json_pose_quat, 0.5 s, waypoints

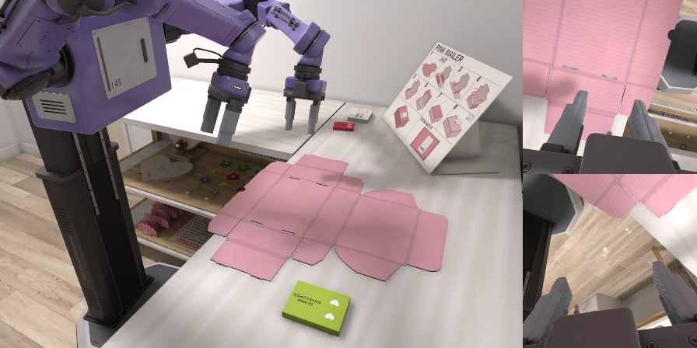R 381 -79 1005, -21 -35 -91, 71 -70 10, 94. L 510 140 945, -4 -27 -96, -100 8 2, 50. Base. Camera 737 -750 1336, -31 81 -50, 94 34 -3
{"right": {"position": [0.381, -0.079, 1.005], "rotation": [0.123, 0.906, 0.368, -0.168], "gripper": 0.094}, "left": {"position": [0.510, 0.140, 0.945], "rotation": [0.107, 0.674, -0.726, 0.084], "gripper": 0.050}, "base": [0.000, 0.000, 0.000]}

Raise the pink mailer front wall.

{"right": {"position": [0.411, -0.032, 0.879], "rotation": [0.032, 0.760, 0.647, -0.058]}, "left": {"position": [0.557, 0.049, 0.884], "rotation": [0.162, 0.647, -0.731, 0.141]}, "base": [0.000, 0.000, -0.001]}
